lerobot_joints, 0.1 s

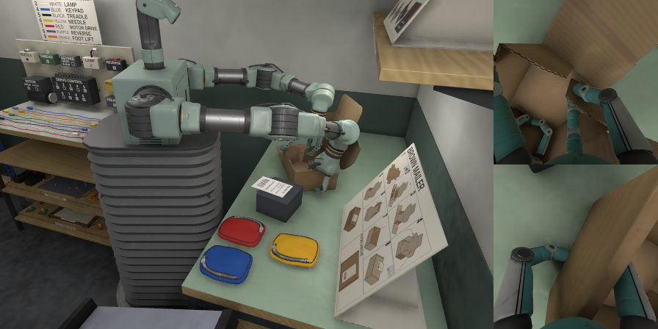R joints 89 4 -119 45 -87 99 91, 561 -66 2, -30 3 -95, -6 100 5, 6, tips 0 -18 133, 8 2 132, -3 6 128. L joints 86 20 -92 69 -120 110 88, 561 120 53, -16 -2 -99, 26 96 -6, 68, tips 0 4 145, 97 -55 127, -4 -9 146. Torso joints 309. Base. Camera 304 -1028 645, 1 87 -49, 100 -1 1
{"right_j1.pos": 89.3, "right_j2.pos": 3.6, "right_j3.pos": -118.9, "right_j4.pos": 45.0, "right_j5.pos": -87.4, "right_j6.pos": 99.3, "right_j7.pos": 90.6, "right_grip.pos": 4, "right_thumb_x.pos": 0.0, "right_thumb_y.pos": -17.9, "right_thumb_z.pos": 132.8, "right_index_x.pos": 7.7, "right_index_y.pos": 2.2, "right_index_z.pos": 131.9, "right_middle_x.pos": -3.4, "right_middle_y.pos": 5.9, "right_middle_z.pos": 128.2, "left_j1.pos": 86.1, "left_j2.pos": 20.1, "left_j3.pos": -91.9, "left_j4.pos": 68.8, "left_j5.pos": -120.3, "left_j6.pos": 110.2, "left_j7.pos": 87.8, "left_grip.pos": 48, "left_thumb_x.pos": 0.0, "left_thumb_y.pos": 4.2, "left_thumb_z.pos": 145.1, "left_index_x.pos": 97.4, "left_index_y.pos": -55.3, "left_index_z.pos": 127.4, "left_middle_x.pos": -4.2, "left_middle_y.pos": -8.8, "left_middle_z.pos": 146.1, "t1.pos": 309.3, "forward.pos": 0.0, "left.pos": 0.0, "turn_left.pos": 0.0}

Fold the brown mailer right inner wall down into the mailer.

{"right_j1.pos": 86.6, "right_j2.pos": 0.8, "right_j3.pos": -121.2, "right_j4.pos": 38.9, "right_j5.pos": -87.4, "right_j6.pos": 103.6, "right_j7.pos": 85.5, "right_grip.pos": 0, "right_thumb_x.pos": 0.0, "right_thumb_y.pos": -6.3, "right_thumb_z.pos": 126.0, "right_index_x.pos": -7.6, "right_index_y.pos": -3.7, "right_index_z.pos": 120.3, "right_middle_x.pos": 4.4, "right_middle_y.pos": -2.4, "right_middle_z.pos": 122.2, "left_j1.pos": 85.5, "left_j2.pos": 19.7, "left_j3.pos": -92.2, "left_j4.pos": 67.8, "left_j5.pos": -120.4, "left_j6.pos": 109.9, "left_j7.pos": 87.4, "left_grip.pos": 37, "left_thumb_x.pos": 0.0, "left_thumb_y.pos": -8.3, "left_thumb_z.pos": 137.4, "left_index_x.pos": 91.0, "left_index_y.pos": -51.2, "left_index_z.pos": 133.3, "left_middle_x.pos": 3.8, "left_middle_y.pos": 3.0, "left_middle_z.pos": 140.1, "t1.pos": 308.6, "forward.pos": 0.0, "left.pos": 0.0, "turn_left.pos": 0.0}
